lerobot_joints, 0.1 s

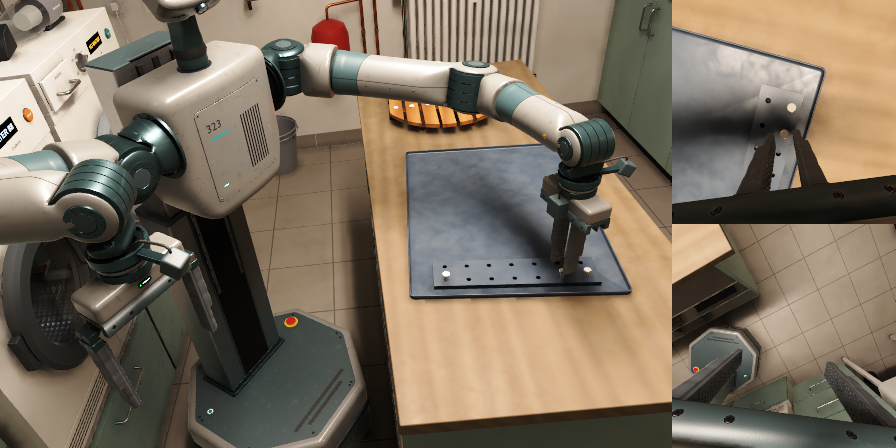R joints -4 112 17 124 -65 87 -143, 403 -452 243, 0 0 -100, 0 -100 0, 128. L joints 83 21 -78 63 -100 95 93, 758 170 56, 0 0 -100, 79 -62 0, 28. Torso joints 671. Base. Camera 901 -672 791, -51 62 -60, 82 56 -12
{"right_j1.pos": -3.9, "right_j2.pos": 112.3, "right_j3.pos": 16.7, "right_j4.pos": 124.0, "right_j5.pos": -64.8, "right_j6.pos": 87.2, "right_j7.pos": -142.6, "right_grip.pos": 100, "left_j1.pos": 82.8, "left_j2.pos": 21.4, "left_j3.pos": -77.8, "left_j4.pos": 63.3, "left_j5.pos": -100.3, "left_j6.pos": 95.2, "left_j7.pos": 92.5, "left_grip.pos": 22, "t1.pos": 670.9, "forward.pos": 0.0, "left.pos": 0.0, "turn_left.pos": 0.0}

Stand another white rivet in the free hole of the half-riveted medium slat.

{"right_j1.pos": -3.9, "right_j2.pos": 112.4, "right_j3.pos": 16.7, "right_j4.pos": 124.0, "right_j5.pos": -64.7, "right_j6.pos": 87.2, "right_j7.pos": -142.6, "right_grip.pos": 100, "left_j1.pos": 82.1, "left_j2.pos": 21.3, "left_j3.pos": -78.1, "left_j4.pos": 63.0, "left_j5.pos": -100.6, "left_j6.pos": 94.5, "left_j7.pos": 92.4, "left_grip.pos": 22, "t1.pos": 670.8, "forward.pos": 0.0, "left.pos": 0.1, "turn_left.pos": 0.0}
